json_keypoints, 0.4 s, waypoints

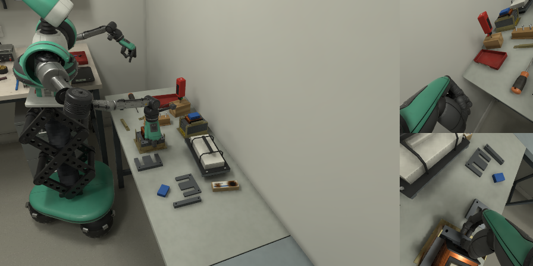R 460 -350 69, -5 51 -86, 6 -86 -51, 6, tips 14 37 123, 23 58 124, 6 60 124, -10 43 56, -22 42 51. L 409 323 195, 0 1 -100, -95 30 0, 0, tips 21 -44 81, 18 -47 124, 6 -44 75, -10 -40 66, -22 -39 59. Base. Camera 286 -1535 1005, 26 76 -59, 96 -27 8
{"right": {"points": [466.3, -410.8, 172.2, 459.1, -338.6, 75.7, 460.8, -361.2, 62.2], "thumb": [13.8, 37.4, 123.0], "index": [23.5, 57.7, 123.9], "middle": [6.0, 59.9, 124.3], "ring": [-10.0, 42.6, 55.6], "little": [-22.0, 42.1, 50.7]}, "left": {"points": [408.9, 321.8, 315.1, 399.8, 325.5, 195.1, 418.9, 319.6, 195.1], "thumb": [21.2, -43.7, 80.7], "index": [17.7, -46.7, 124.2], "middle": [5.8, -43.5, 74.5], "ring": [-10.2, -40.0, 66.1], "little": [-22.3, -38.7, 59.4]}, "base": [0.0, 0.0, 0.000]}

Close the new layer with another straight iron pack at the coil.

{"right": {"points": [464.5, -408.1, 166.3, 457.9, -338.5, 68.2, 459.1, -355.7, 58.0], "thumb": [18.8, 64.1, 110.4], "index": [20.8, 47.0, 120.0], "middle": [5.2, 46.4, 118.1], "ring": [-10.5, 42.1, 56.3], "little": [-21.4, 41.7, 50.9]}, "left": {"points": [408.4, 321.4, 315.7, 399.5, 325.3, 195.7, 418.6, 319.3, 195.8], "thumb": [21.2, -43.9, 80.8], "index": [16.7, -49.0, 125.3], "middle": [5.8, -43.5, 74.4], "ring": [-10.2, -39.9, 66.9], "little": [-22.2, -38.8, 59.3]}, "base": [0.0, 0.4, 0.000]}
